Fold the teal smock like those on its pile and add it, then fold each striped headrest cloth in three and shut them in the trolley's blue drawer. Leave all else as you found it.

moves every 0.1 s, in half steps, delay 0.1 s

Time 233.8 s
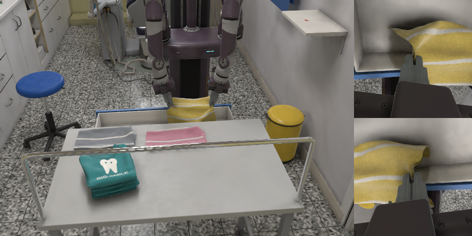C534 R490716593526597499403526498005e474594614 L539716594474597498403474498003e557595617

R503524466494502502500 L505524466494500500500
R503528466 L505528466496498500500
R503530466496500500500 L503530466496498500500
R503530468496500500500 L502530470
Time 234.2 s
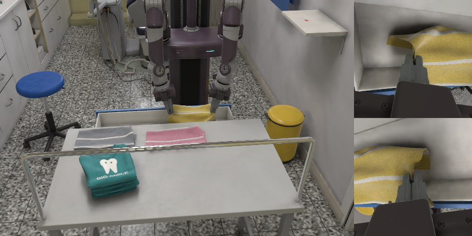C534 R490723585526596496403526498005e475600609 L539723586474597495403474498003e557601613

R502526476496502500500 L502526476496500500500
R502520480496502500500 L501522482496498500500
R501510490 L503510490
L502502498498500500500
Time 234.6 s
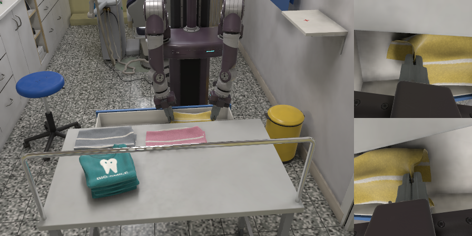C534 R491727581526596494404526498005e475606607 L540727582475596493403474498003e558607610

R500498502498500502500
L500498502
hold
hold
